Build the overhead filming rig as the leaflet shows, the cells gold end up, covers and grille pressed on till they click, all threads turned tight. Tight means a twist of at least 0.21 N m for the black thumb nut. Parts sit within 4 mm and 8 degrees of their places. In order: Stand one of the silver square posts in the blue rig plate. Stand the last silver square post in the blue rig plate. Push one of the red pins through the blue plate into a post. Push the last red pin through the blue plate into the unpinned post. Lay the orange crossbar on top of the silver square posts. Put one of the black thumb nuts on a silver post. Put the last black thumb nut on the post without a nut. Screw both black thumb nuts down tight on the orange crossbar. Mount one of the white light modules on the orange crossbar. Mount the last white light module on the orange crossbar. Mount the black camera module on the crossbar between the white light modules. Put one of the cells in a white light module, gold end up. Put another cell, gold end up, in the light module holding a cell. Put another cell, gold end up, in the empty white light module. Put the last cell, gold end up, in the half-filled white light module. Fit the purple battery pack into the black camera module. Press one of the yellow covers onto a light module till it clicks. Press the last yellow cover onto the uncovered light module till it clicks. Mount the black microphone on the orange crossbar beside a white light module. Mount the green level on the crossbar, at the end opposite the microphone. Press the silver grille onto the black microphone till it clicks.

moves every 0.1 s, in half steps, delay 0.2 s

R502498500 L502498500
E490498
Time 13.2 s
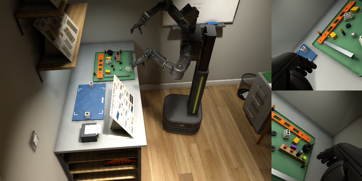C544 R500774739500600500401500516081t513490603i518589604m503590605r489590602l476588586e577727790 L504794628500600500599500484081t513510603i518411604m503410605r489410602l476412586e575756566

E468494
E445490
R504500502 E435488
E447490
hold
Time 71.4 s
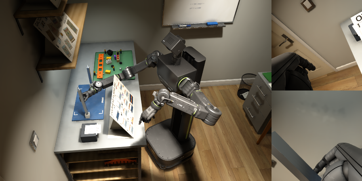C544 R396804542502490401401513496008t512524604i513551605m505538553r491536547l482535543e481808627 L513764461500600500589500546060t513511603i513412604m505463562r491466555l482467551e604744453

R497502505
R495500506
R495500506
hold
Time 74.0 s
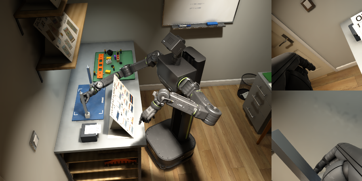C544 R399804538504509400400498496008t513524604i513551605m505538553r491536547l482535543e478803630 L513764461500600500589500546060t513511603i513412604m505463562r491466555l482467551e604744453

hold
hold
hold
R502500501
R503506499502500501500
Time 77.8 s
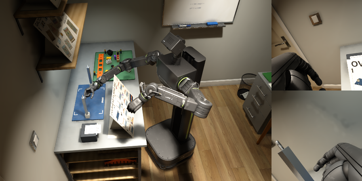C544 R407803552507523403401491490018t513518604i513561606m505537562r491534554l482533549e480798647 L490756476478595522581505559006t513474603i514448604m505463562r492466555l482467550e589732456

R598390559556470527500
R600388551563466530500
R599390544570462534500
R594396537574460536500
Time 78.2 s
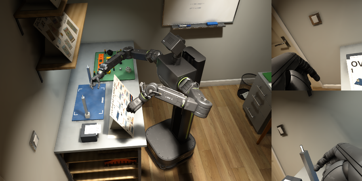C544 R421787563515548414405484474018t513518604i513561606m505536562r491534555l482533550e482780665 L490756477478595522581505559017t512482604i513440605m505463562r491466556l482467550e589732456

R586408529576458537500
R577420521577458538500
R564434515576460537500e461450453
R554448510572462535500e463438450 Le498502499
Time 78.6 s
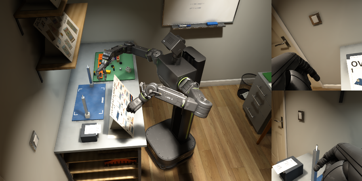C544 R435773570517580443416481448018t513518604i513561606m505536562r491534555l482533550e483769669 L490756476478595522581505559018t512482604i513440605m505463562r491466556l482467550e589732456

R538464504565466531500e469432450
R526476502556470527500e478434460
R515488501545476521500e485444468
R508494502534482517500e490456475
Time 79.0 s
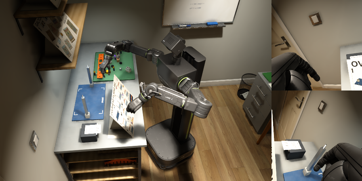C544 R443766572508598480432491428018t513518604i513561606m505536562r491534555l482533550e478761662 L490756476478595522581505559018t512482604i513440605m505463562r491466556l482467550e589732456

R504498500521488511500e495470484
hold
hold
hold
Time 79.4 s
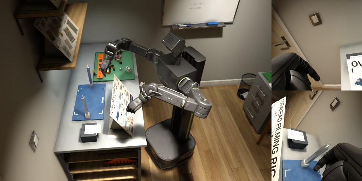C544 R444765573501600499439499420018t513518604i513561606m505536562r491534555l482533550e476753658 L490756476478595522581505559018t512482604i513440605m505463562r491466556l482467550e589732456

hold
hold
hold
L503498499
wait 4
B499497495
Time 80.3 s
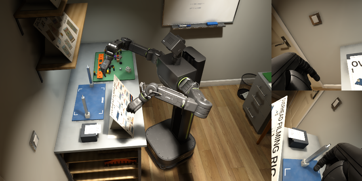C544 R444765573500600500440500420018t513518604i513561606m505536562r491534555l482533550e476752658 L490756476478595522581505559018t512482604i513440605m505463562r491466556l482467550e589732456

B498491485
B496484474
B494477463
B492471454
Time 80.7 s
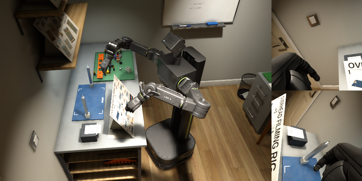C544 R444765578500600500438500422018t513518604i513561606m505536562r491534555l482533550e477752661 L487756480479595523582505557018t512482604i513440605m505463562r491466556l482467550e587732458

B491466445
L503498503 B489462437
B487458430
B486455424
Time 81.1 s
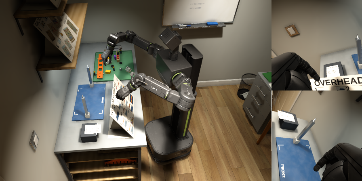C544 R442765611500600500427500431018t513518604i513561606m505536562r491534555l482533550e486752686 L471756508482595525590505544018t512482604i513440605m505463562r491466556l482467550e569732470

B485453420
B485451418
B485450417
B485450418
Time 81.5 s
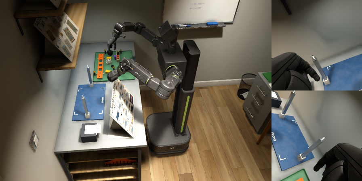C544 R449765661500600500414500449018t513518604i513561606m505536562r491534555l482533550e508752723 L455756554488595529597505523018t512482604i513440605m505463562r491466556l482467550e542732494

B485452420
B486454424
B487457428
B488461435
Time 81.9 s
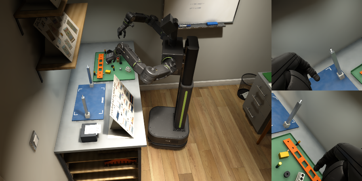C544 R469765712500600499404500471018t513518604i513561606m505536562r491534555l482533550e541752758 L449756607496595530600505500018t512482604i513440605m505463562r491466556l482467550e520732528

B490466443
B492471452
B494476461
B495482471
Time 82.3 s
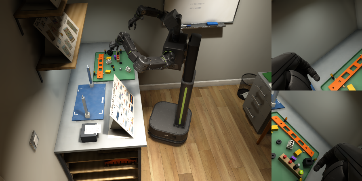C544 R492765747500600499401500489018t513518604i513561606m505536562r491534555l482533550e573752780 L454756647501595531598505482018t512482604i513440605m505463562r491466556l482467550e508732558

B497489482
R500498496
hold
hold
